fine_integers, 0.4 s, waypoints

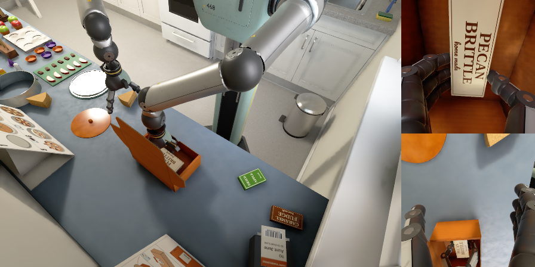R 479 -235 1012, -1 -1 -100, -100 4 1, 126, tips 0 -76 145, 23 73 147, 0 74 146, -23 74 146. L 534 7 896, -1 0 -100, 100 -5 -1, 50, tips 0 36 145, 23 -32 146, 0 -31 146, -23 -31 146. Base. Camera 817 382 1672, -48 -32 -81, -59 81 3
47930,-23509,101182,21717,-22544,-36,12610,0,-7552,14526,2303,7338,14683,0,7397,14642,-2303,7415,14647,53381,706,89552,-22676,-21629,151,4964,0,3600,14451,2303,-3155,14625,0,-3133,14613,-2303,-3113,14602,0,0,0

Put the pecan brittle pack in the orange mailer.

47914,-23576,101175,21719,-22553,27,12610,0,-7494,14516,2303,7371,14671,0,7375,14708,-2303,7354,14654,53403,591,88161,-22656,-21647,155,3496,0,1912,14078,2303,-2147,14444,0,-2118,14434,-2303,-2101,14426,-9,-10,0
